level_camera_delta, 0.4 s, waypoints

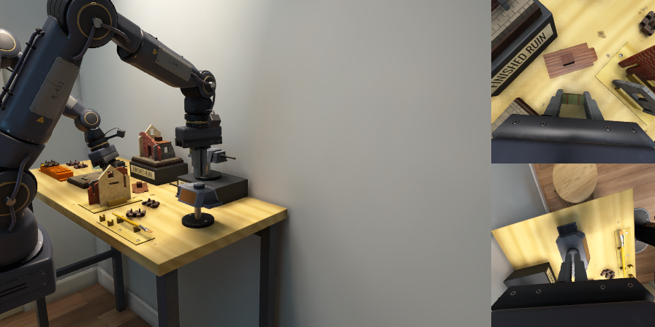R -117 247 909, 0 100 0, -80 0 -60, 5. L -444 360 1205, 37 93 -3, -7 -1 -100, 38. Base. Camera 389, 0 24 97, 100 -1 0

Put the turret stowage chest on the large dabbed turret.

R527473438507509504544 L525426477500508500495 B500500500
